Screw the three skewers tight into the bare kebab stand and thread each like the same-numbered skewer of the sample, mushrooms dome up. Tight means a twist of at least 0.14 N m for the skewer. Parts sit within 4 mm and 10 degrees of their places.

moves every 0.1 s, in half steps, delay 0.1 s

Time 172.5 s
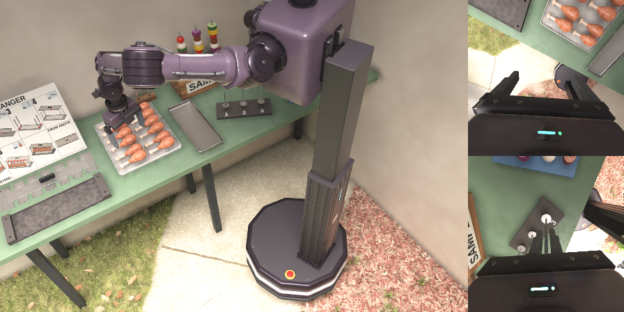C549 R509776586500600501581500442014e560679631 L394742482500600500559500581110e440636434

R502500499500392500500
R502498499500392500500e488484501
R504498501500392500500
R502498501500392500500
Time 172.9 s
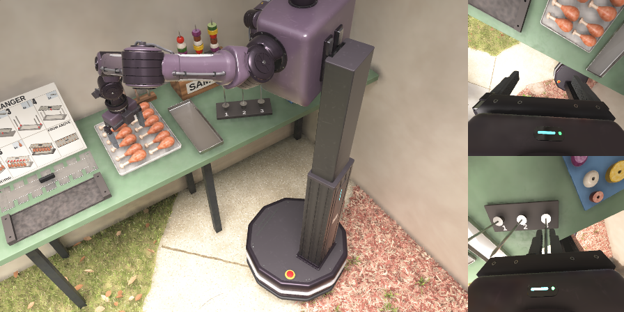C549 R509776586500600500598500521014e559676631 L394742482500600500559500581110e440636434

R502500499500392500500
R504500499500392500500e485482500
R504498499500392500500
R502498501500392500500
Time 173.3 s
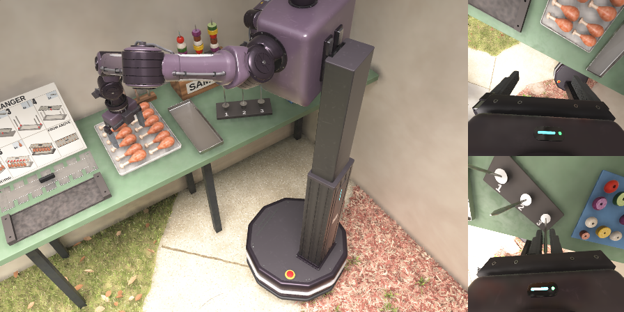C549 R509776586500600500550500586014e557673631 L394742482500600500559500580110e441636434

R502500499500392500500
R502500499500392500500e488484501
R504500499500392500500
R502498501500392500500e488480501
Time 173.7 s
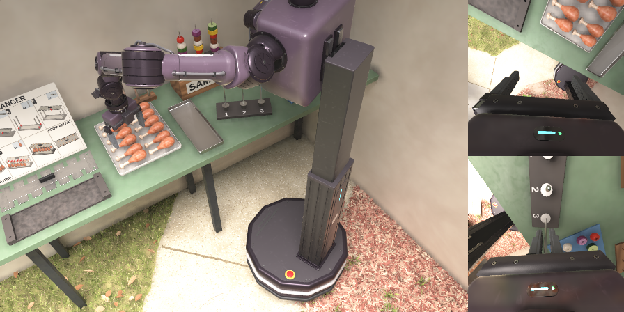C549 R509776586500600501470500595014e554670631 L394742482500600500559500581110e441636434

R504498501500392500500
R502498499500392500500
R502500499500392500500e496498501
R504500499500392500500
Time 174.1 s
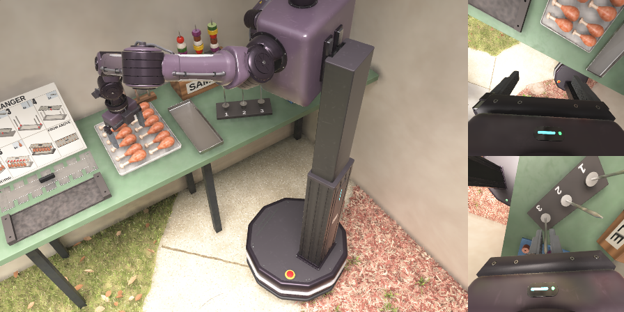C549 R509776586500600501409500542014e552666631 L394742482500600500559500581110e441637434

R504498501500392500500
R502498501500416500500
R502500499500462500500
hold
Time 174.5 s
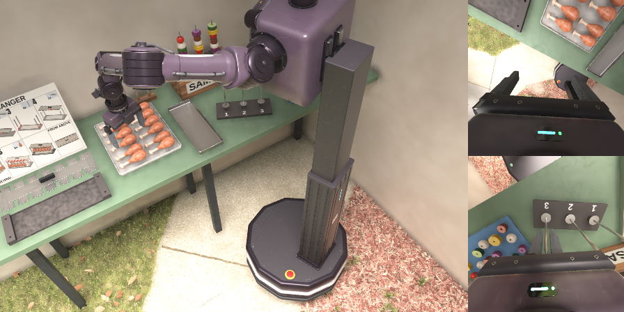C549 R509776586500600500403500475014e551664631 L394742482500600500559500581110e441637434

R502500501500500500500
R502498501500500500486
hold
hold
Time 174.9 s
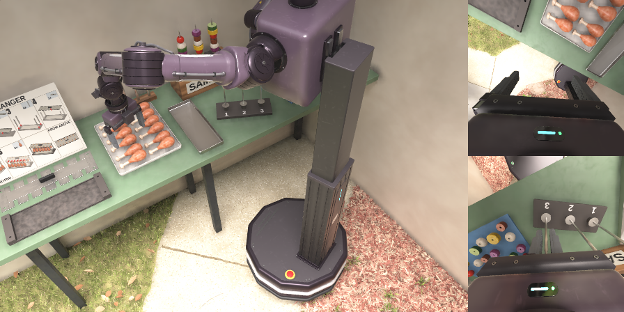C549 R509776586500600500403500474014e551664630 L394742482500600500559500581110e441637434

R504500499
hold
hold
R504500499500524500500
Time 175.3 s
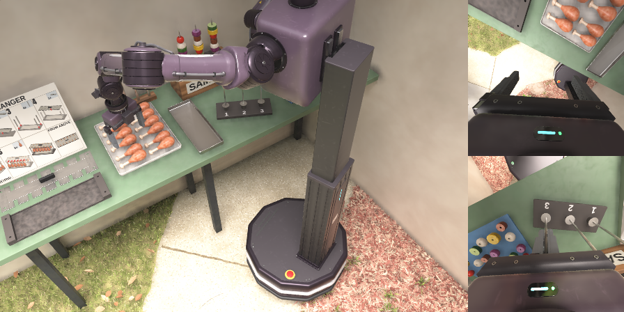C549 R509776586500600501403500474005e551664630 L394742482500600500559500581110e441637434

R504500499500570500500
R504500499500600500500
R504500499500606500500
R502500499500608500500e511514501
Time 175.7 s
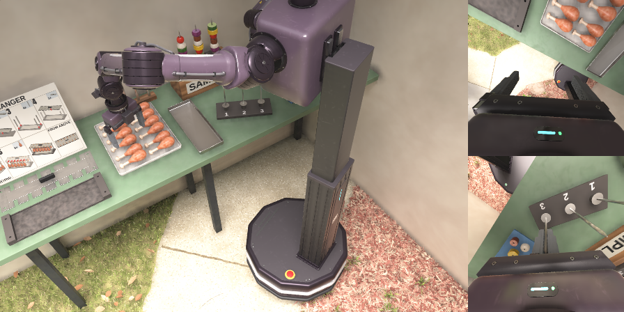C549 R509776586500600501404500529005e553667631 L394742482500600500559500581110e441637434

R502500499501608502500
R502500499501608502500
R502500499501608502500
R502500501501608502500e508514500
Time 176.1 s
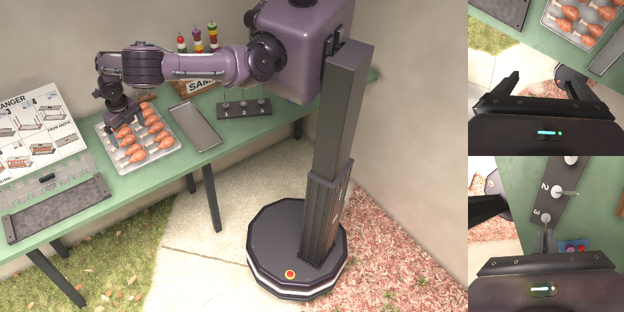C549 R509776586500600500457500590005e555671631 L394742482500600500559500581110e440636434

R501500502501610502500
R501500502501608502500
R501500502501608502500e506512498
R501500502501608502500
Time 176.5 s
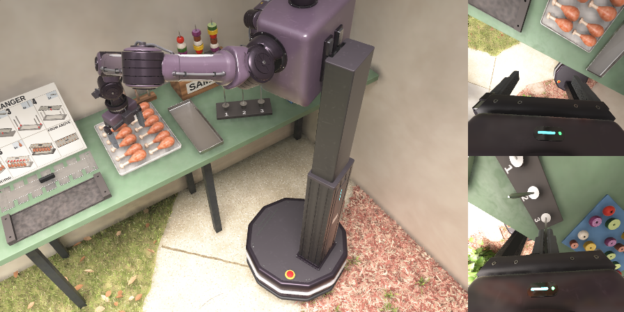C549 R509776585501600500538500593005e558674631 L394742482500600500559500581110e441636434

R501500502502608501500
R501500504502610501500
R503500503502610501500e504510499
R503500503502608501500
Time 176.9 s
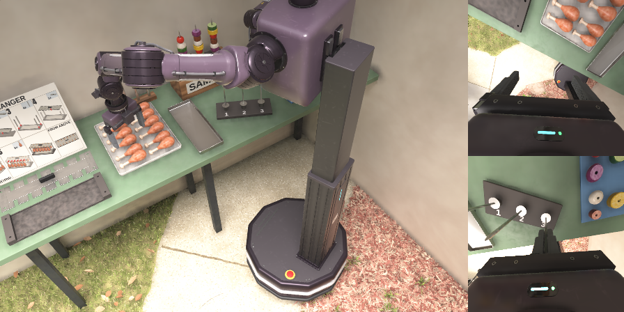C549 R509776585500600500594500534005e560678631 L394742482500600500559500581110e440636434

R503500503502608499500
R503500503500608500500
R503500503500608500500e502506499
R503500503500608500500
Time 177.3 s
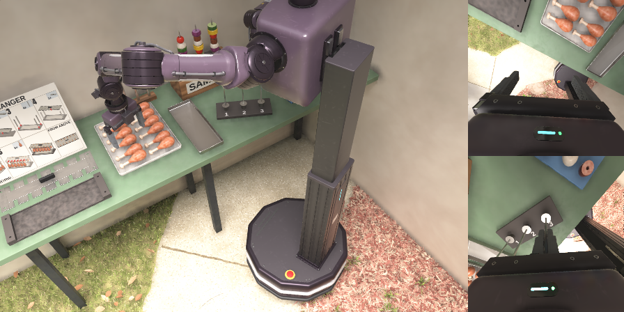C549 R509776585500600500588500453005e561680631 L394742482500600500559500581110e440636434

R505500503500608500500
R505500503500608500500
R505500503500608500500
R505500503500608500500e501508498
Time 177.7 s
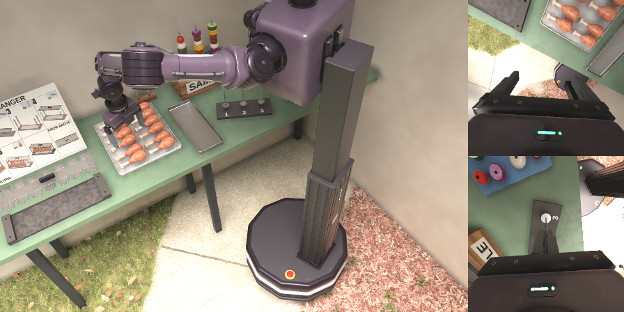C549 R509776585500600500525500403005e562683630 L394742482500600500559500581110e440636434

R504500501500608500500
R504500501500584500500
R504500501500540500500
hold
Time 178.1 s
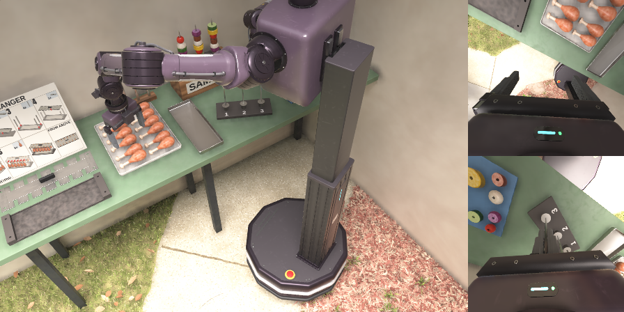C549 R509776586500600500458500409005e564685630 L394742482500600500559500580110e441636434

hold
R504500501500498500510
R504500501500500500509
hold
hold
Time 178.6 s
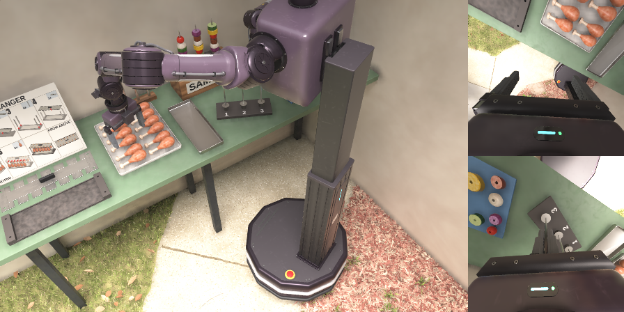C549 R509776586500600500456500410005e564685630 L394742482500600500559500581110e441636434

hold
hold
R502498499500492500500
R502498499500452500500
